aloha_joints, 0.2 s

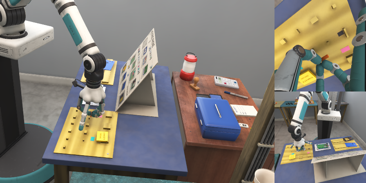R joints 21 44 92 -1 44 -41, 603 -207 46, -1 -1 -100, 93 37 -1, 5, tips 0 -10 132, 108 -35 134, 6 8 133, -7 9 133, -103 -34 136. Torso joints 675. Base. Camera 1024 -1135 786, -21 84 -51, 94 31 12
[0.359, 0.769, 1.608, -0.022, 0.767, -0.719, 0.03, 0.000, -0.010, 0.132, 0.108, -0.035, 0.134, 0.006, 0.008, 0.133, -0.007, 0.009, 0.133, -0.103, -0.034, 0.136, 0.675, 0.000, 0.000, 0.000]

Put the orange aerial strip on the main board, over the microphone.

[0.326, 0.734, 1.676, -0.024, 0.733, -0.953, 0.00, 0.000, -0.008, 0.132, 0.108, -0.035, 0.134, 0.004, 0.007, 0.131, -0.005, 0.007, 0.132, -0.103, -0.034, 0.136, 0.675, 0.000, 0.000, 0.000]
